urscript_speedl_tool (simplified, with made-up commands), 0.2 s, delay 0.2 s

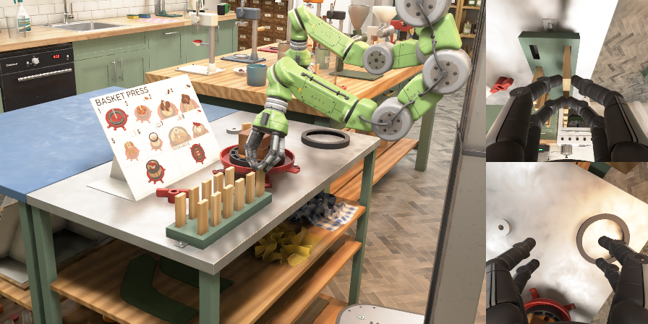R 201 437 1920, 1 98 19, 99 1 -10, 89, tips 19 -52 147, 18 53 147, -18 53 147, -18 -52 147. L 57 516 1333, -24 89 -38, 84 0 -54, 9, tips 18 12 147, 18 -13 147, -18 -7 147, -18 6 147. Base. Camera 630, 1 36 93, 100 -2 0

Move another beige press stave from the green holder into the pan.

right: speedl(in_tool([0.000, 0.000, 0.000, 0.00, 0.00, 0.00]), a=5)
right: rq_move(74)
right: set_thumb([0.000, 0.000, 0.000])
right: set_index([0.000, 0.000, 0.000])
right: set_middle([0.000, 0.000, 0.000])
right: set_ring([0.000, 0.000, 0.000])
left: speedl(in_tool([-0.026, 0.001, -0.061, 0.00, 0.00, 0.00]), a=5)
left: rq_move(255)
left: set_thumb([0.000, -0.005, 0.000])
left: set_index([0.000, 0.007, -0.003])
left: set_middle([0.000, 0.007, -0.005])
left: set_ring([0.000, -0.006, -0.004])
set_base([0.000, 0.000, 0.00])
